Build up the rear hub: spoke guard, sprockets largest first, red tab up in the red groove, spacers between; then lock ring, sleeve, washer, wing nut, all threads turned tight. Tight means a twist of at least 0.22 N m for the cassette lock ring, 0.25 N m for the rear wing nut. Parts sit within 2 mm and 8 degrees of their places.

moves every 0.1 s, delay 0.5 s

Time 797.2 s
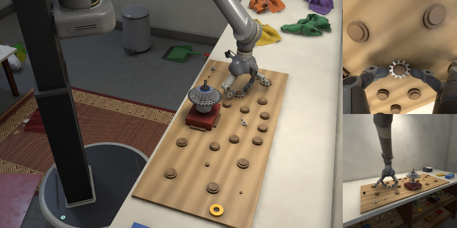C540 R566729557500600500586500551048t500463658i530625657m500535660r470624657e503601604

Rt500504500m500495500
Rt500499500m500499499
Rt500501500i500497502m500496499r500496503
Ri500493506m500496498r500493506
Rt500503499i500492506m500494499r500492506
Rt500504499i500492506r500492506
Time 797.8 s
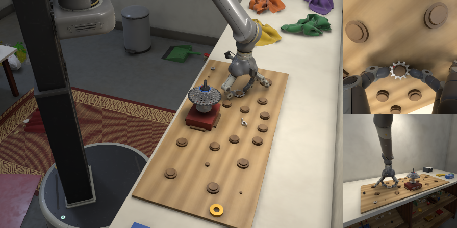C540 R566729557500600500586500551044t500465658i530625657m500532660r470624657e503601604

Ri500492506r500492506
Ri500492505r500493505
R500501500t500503499i500492505r500493505
R500500500i500492505r500492505
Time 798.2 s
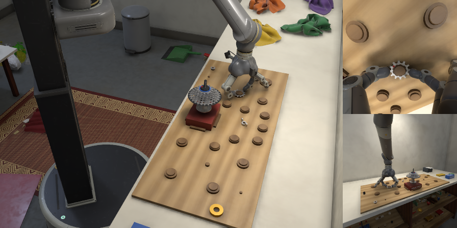C540 R566729557500600500586500551042t500465658i530619662m500531659r470619661e503601604

R500499500i500492505r500493505
R500496500i500492504r500493504
R500491500i500494503r500494503
R498481498500502500500e495486506
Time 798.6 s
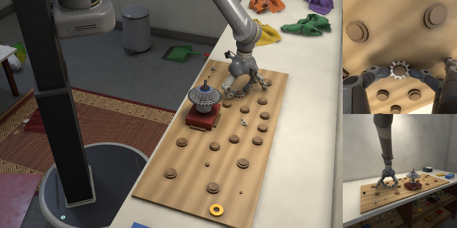C540 R566728557500600500586500551041t500466658i530609668m500531660r470610668e503600604

R494471495500503500500e494480507
R487465489500504500500
R481462482500505501500
R476462477500504501500
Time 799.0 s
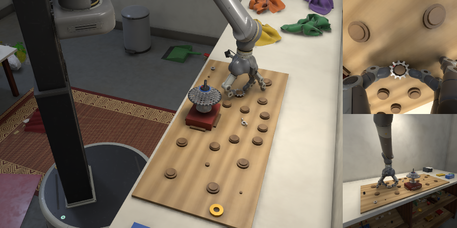C540 R566726557500600500586500551041t500466658i530601673m500530660r470602673e503598605

R472465474500504501500e492466497
R470467472500504501500e492469496
R470469471500504501500e493471493
R470469470500505501500e493471491
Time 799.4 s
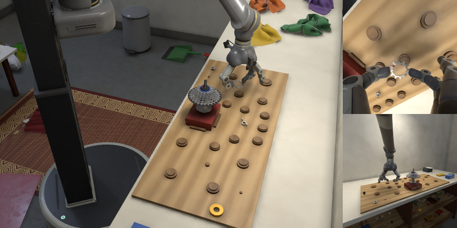C540 R561711552501600500589499546041t500466658i530600673m500530660r470600673e500586606

R469470471500505501500e493472490
R469471471500504501500e493473489
R470476471499504501500
R474487475499504502500
